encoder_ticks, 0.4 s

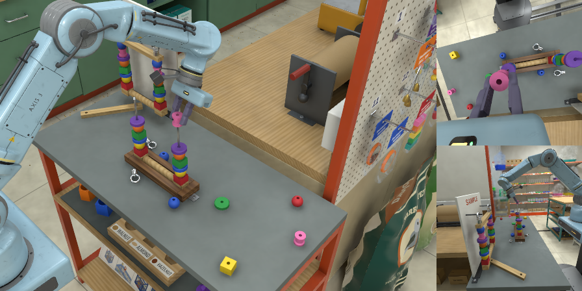R joints -4 43 -15 77 -31 111 -48, 565 -52 254, -50 0 -87, 0 100 0, 25. Torso joints 577. Camera -66 -765 963, 57 51 -65, 68 -73 2
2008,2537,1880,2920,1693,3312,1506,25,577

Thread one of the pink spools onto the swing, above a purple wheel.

2009,2540,1880,2923,1698,3303,1511,0,577
